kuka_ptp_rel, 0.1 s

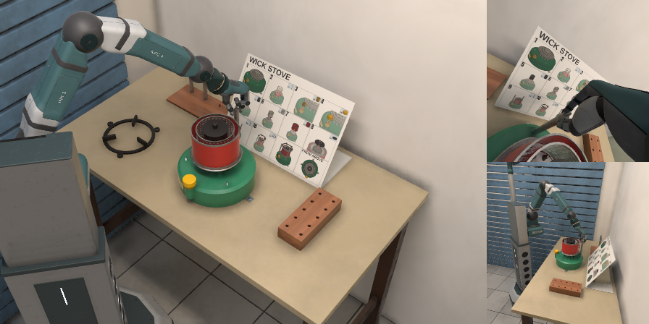R joints 73 26 105 10 0, 251 -562 231, 1 -4 -100, 30 -95 4, 3, tips 15 33 124, 16 59 126, 7 45 70. Torso joints 667. Base. Camera -1178 -327 1427, 70 -13 -70, -18 -98 0

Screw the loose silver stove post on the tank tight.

GRIP(10.0)
SET_thumb({thumb_x -0.8, thumb_y -1.2, thumb_z 0.0})
SET_index({index_x -0.1, index_y 1.6, index_z 0.1})
